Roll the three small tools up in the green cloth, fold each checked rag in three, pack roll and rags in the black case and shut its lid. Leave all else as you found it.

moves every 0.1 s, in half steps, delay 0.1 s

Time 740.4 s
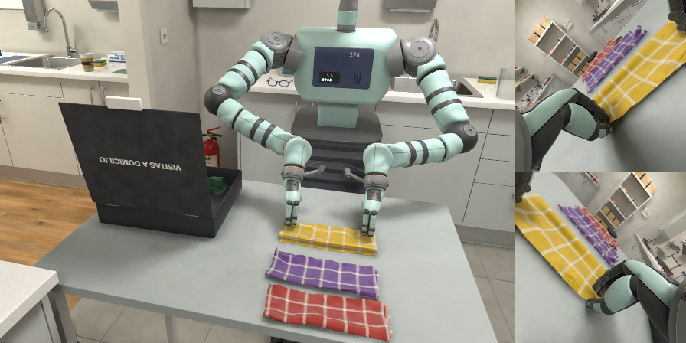C526 R523643476497599488479488403011t512525605i518550605m504547606e469576541 L571643465497599488521513597003t512470605i518455605m504453605e647597519

Rt500506499i500495500m500494499 Lt500494500i500506499m500505500
Rt500507499i500495500m500493499 L502502502t500492499m500506499
Rt500507500i500495500m500500499 Lt501493498i499503499m500502499
Ri500495499 Lt501488496i499506498m500504498
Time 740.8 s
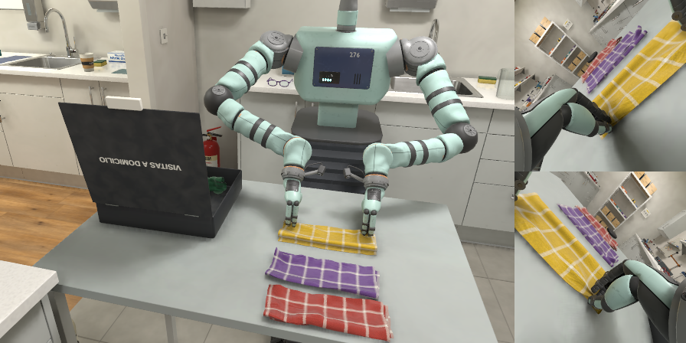C526 R523643476497599488479487403002t512529605i518545606m503543606e469576541 L571643465497599488521513597000t512470606i518458605m503457606e647597519

Rt500503499i500494498 Lt501484495i499508497m500505498
R500504502t501507498i500495499m500495499
Rt501511496i499493497m500493498
Rt501513496i499492497
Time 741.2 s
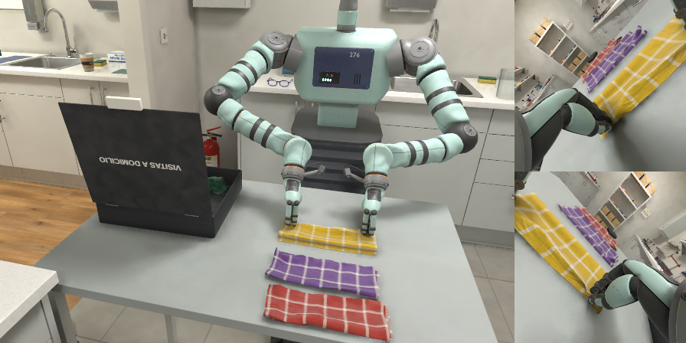C526 R523643476497599488479487403000t513530605i518542606m503544606e469576541 L571643466497599487521513597000t513469606i518458605m503458606e647597519

Rm501494498
Rt501514495 Lm501505498
Rt501515495
Ri498493497m500495498
hold
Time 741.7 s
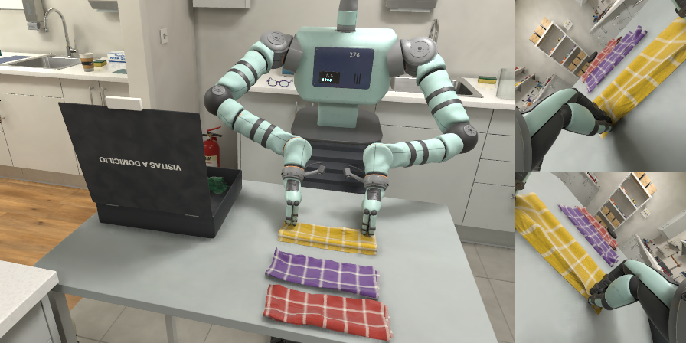C526 R523643476497599488479487403000t511530605i517541605m504541605e469576541 L571643465497599487521513597000t513469606i518458605m503458606e647597519

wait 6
R498500502 L500500502
R498498502 L500496502
R500492502 L500492500
R500488500498500500500 L500486500498500500500
R500482500496500500500e498488496 L500480500496500500500t501485495
